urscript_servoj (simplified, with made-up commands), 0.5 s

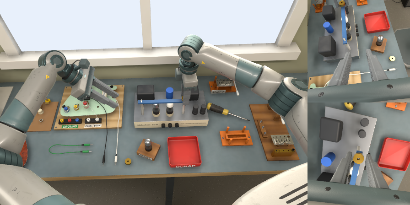R joints 78 3 -74 70 -106 99 149, 675 55 167, 0 0 -100, -100 -8 0, 35. L joints 60 58 -48 88 -70 87 -63, 619 332 230, 1 -65 -76, -100 -2 0, 38. Torso joints 795. Base. Camera 39 163 957, 61 2 -79, 0 -100 -3
right: servoj([1.3665, 0.0559, -1.2972, 1.2161, -1.8570, 1.7342, 2.5952])
right: rq_move(184)
left: servoj([1.0497, 1.0184, -0.8451, 1.5406, -1.2207, 1.5118, -1.0994])
left: rq_move(180)
set_torso([0.795])
set_base([0.000, 0.000, 0.0000])

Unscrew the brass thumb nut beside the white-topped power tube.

right: servoj([1.3667, 0.0540, -1.2974, 1.2144, -1.8576, 1.7356, 2.6205])
right: rq_move(254)
set_base([0.000, 0.000, 0.0004])
